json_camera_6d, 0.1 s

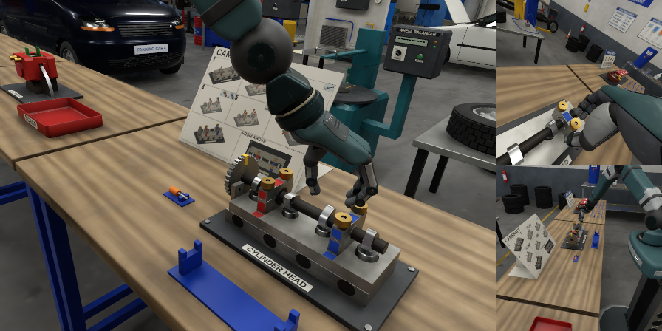R 129 39 535, 0 78 62, 95 20 -25, 38, tips 15 20 124, 21 73 125, 4 73 125. Base. Camera 1279, 7 -89 -45
{"arm": {"position": [0.129, 0.039, 0.535], "rotation": [0.321, -0.592, 0.740, 0.947, 0.197, -0.253], "gripper": 0.038, "thumb": [0.015, 0.020, 0.124], "index": [0.021, 0.073, 0.125], "middle": [0.004, 0.073, 0.125]}, "base": [0.000, 0.000, 0.000]}

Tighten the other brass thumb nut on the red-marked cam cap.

{"arm": {"position": [0.113, 0.028, 0.547], "rotation": [0.186, -0.547, 0.816, 0.981, 0.143, -0.128], "gripper": 0.038, "thumb": [0.015, 0.021, 0.124], "index": [0.021, 0.073, 0.125], "middle": [0.004, 0.073, 0.125]}, "base": [0.000, 0.000, 0.000]}
